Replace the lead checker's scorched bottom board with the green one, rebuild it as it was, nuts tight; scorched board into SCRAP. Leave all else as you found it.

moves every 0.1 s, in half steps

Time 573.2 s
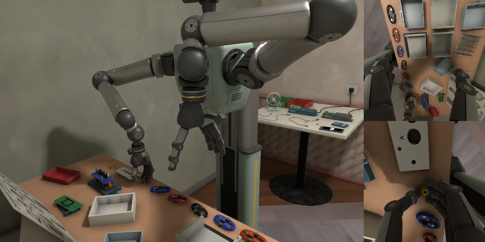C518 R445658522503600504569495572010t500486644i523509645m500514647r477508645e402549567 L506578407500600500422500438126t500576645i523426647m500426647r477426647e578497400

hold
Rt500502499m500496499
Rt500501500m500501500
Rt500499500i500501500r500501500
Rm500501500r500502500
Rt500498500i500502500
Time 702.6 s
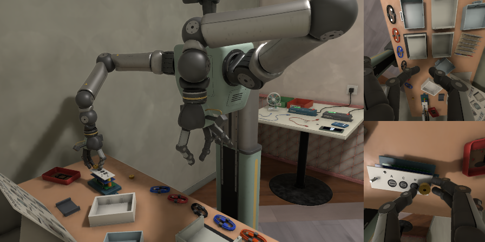C518 R392639527500600500408500540031t500475645i523523646m500524647r477602629e403529589 L506578407500600500422500438018t500518645i523397629m500483647r477397629e579496400

R500500504500432500500
R501498502500476500500
hold
hold
R501498502500502500500t500502500i500499500m500498500
R501498502500504500500t500505500i500495500m500495500
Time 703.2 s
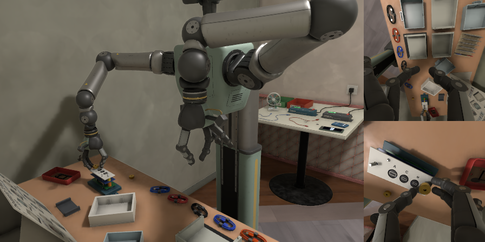C518 R391639527500600500402500521031t500475645i523523646m500524647r477602629e403527589 L506578407500600500422500438018t500518645i523397629m500483647r477397629e579496400

R501498502500506500500t500508500i500492500m500492500
R503498501500508500500t500510500i500490500m500490500
R502498499500512500500t500503499i500499499m500498499
R502500499500520500500t500504498i500499499m500496498r500496503
R504500499500546500500t500507496i500497498m500493496r500494505
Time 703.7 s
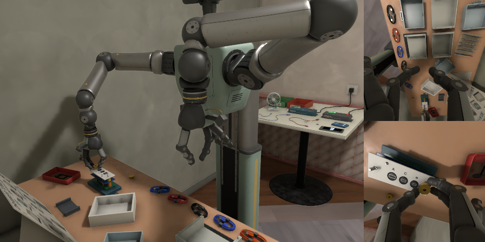C518 R391639527500600500405500531020t500481645i523516646m500519647r477601630e403528589 L506578407500600500422500438018t500518645i523397629m500483647r477397629e579496400

R506498498500574500500t500508496m500492497r500494505
R505498496501596502500t500509497i500495498m500490497r500494505
R502498495501608502500i500497499r500494505e497510499
R502498495501614502500r500493505
R502498495501614502500r500493504
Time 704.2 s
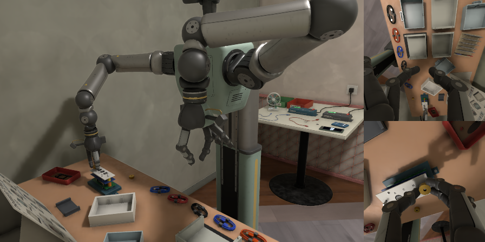C518 R392639526500600500465500594018t500483644i523511644m500518646r477592637e402531589 L506578407500600500422500438018t500518645i523397629m500483647r477397629e579496400

R500498494500614500500m500489497r500493504
R498498494500614500500i500498500r500493504e499510496 Le496500500
R496498495501616502500r500493504
R497498497501616502500m500488496r500493504
R495500498501614502500
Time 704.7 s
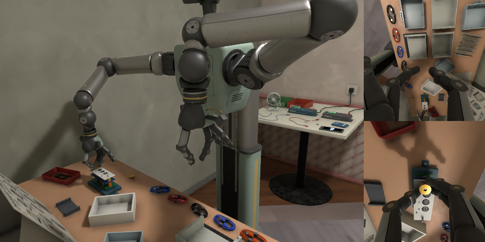C518 R391639524500600500566500575018t500484644i523511645m500519647r477582643e403535589 L506578407500600500422500438018t500518645i523397629m500483647r477397629e579496400

R494500500501614502500e499510496
R494498500501616502500 Le496498500
R494498502501616502500
R495500504501616502500
R496500506501616502500
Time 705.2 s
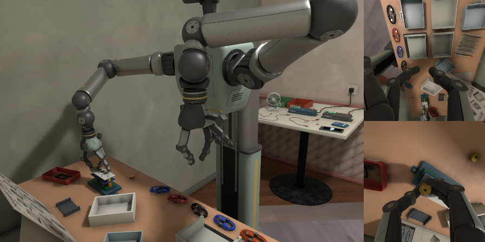C518 R390639524500600500597500477017t500484644i523511645m500519647r477579645e403538590 L506578407500600500422500438018t500518645i523397629m500483647r477397629e579496400

R496498506501614502500
R497498508501616502500
R498500507501616502500
R501500508501616502500e502508506
R501498508501616502500i500497499m500488496r500499500e502506506
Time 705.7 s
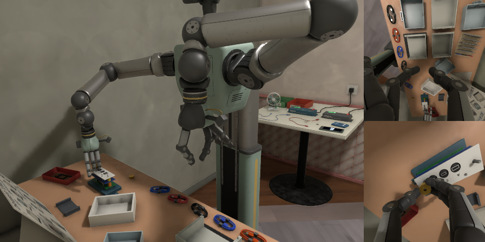C518 R389639526500600500535500406017t500484644i523511645m500519647r477579645e404541592 L506578407500600500422500438018t500518645i523397629m500483647r477397629e579496400

R503498507501616502500e502506506
R505500507501616502500e503506507
R505500507501614502500
R507500506501616502500
R508500503500614500500
